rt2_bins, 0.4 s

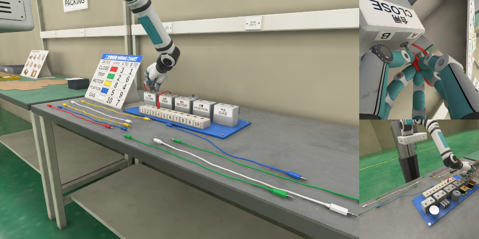R 795 156 133, 32 76 -56, 20 52 83, 11, tips 0 -25 146, 11 -4 146, 6 6 145, -5 6 144, -10 -3 147. Camera -80 -672 302, 77 57 -29, 59 -80 2

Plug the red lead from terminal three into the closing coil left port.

0 126 126 128 131 127 128 229 128 128 128 128 128 128 128 128 128 128 128 128 128 128 128
